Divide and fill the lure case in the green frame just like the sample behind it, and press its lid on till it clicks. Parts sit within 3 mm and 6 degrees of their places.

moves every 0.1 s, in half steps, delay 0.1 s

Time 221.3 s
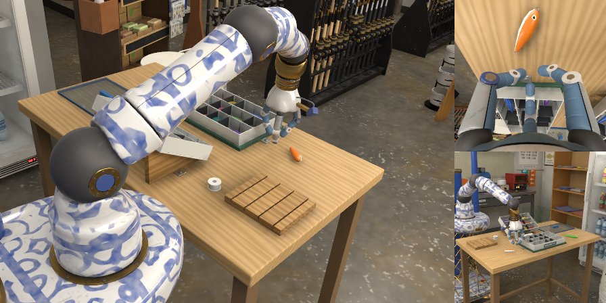C532 R544644515498600509404500472021t500491640i520511647m480511647e513553440

Rt500516488
Rt500514489
Rt500512491
Rt500510492
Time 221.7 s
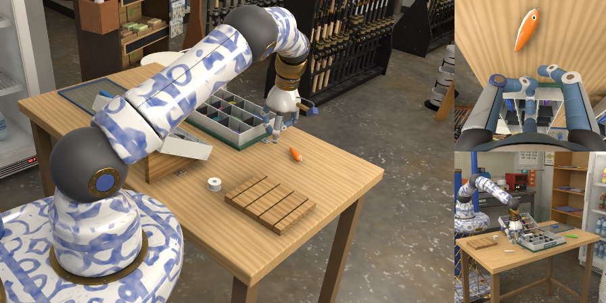C532 R544644515498600509404500472021t500509627i520511647m480511647e513553440

Rt500509492
Rt500510486
R500498498500506500500t500510489
R507494495498530502500t500508490
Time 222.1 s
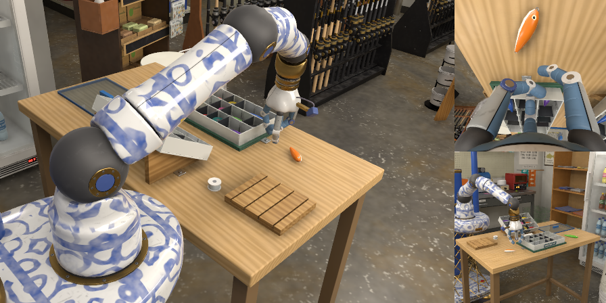C532 R544644514498600509403500477030t500524612i520511647m481511647e513553440

R515490492497558506500t500504493
R517492492497572506500t500502496
R517496490495574505500t500501497
R516498490495574505500t500501497
